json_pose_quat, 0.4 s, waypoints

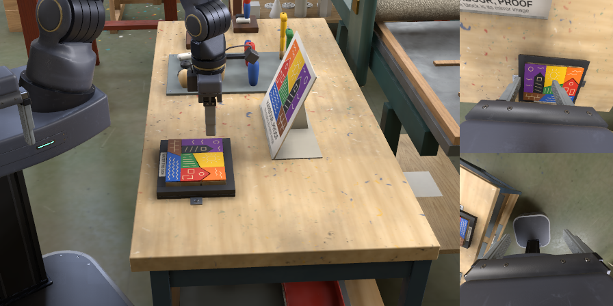R 368 -84 228, 0 0 -100, 0 -100 0, 110. L 320 369 95, 0 0 -100, 83 -56 0, 65. Base. Camera 1234 -276 743, -67 51 -55, 61 79 0
{"right": {"position": [0.368, -0.084, 0.228], "rotation": [0.001, 1.000, 0.000, -0.002], "gripper": 0.110}, "left": {"position": [0.320, 0.369, 0.095], "rotation": [0.001, -0.884, -0.467, -0.001], "gripper": 0.065}, "base": [0.000, 0.000, 0.000]}

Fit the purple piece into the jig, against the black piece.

{"right": {"position": [0.367, -0.085, 0.228], "rotation": [0.000, 1.000, 0.000, -0.001]}, "left": {"position": [0.323, 0.303, 0.153], "rotation": [0.000, -0.884, -0.467, 0.000]}}
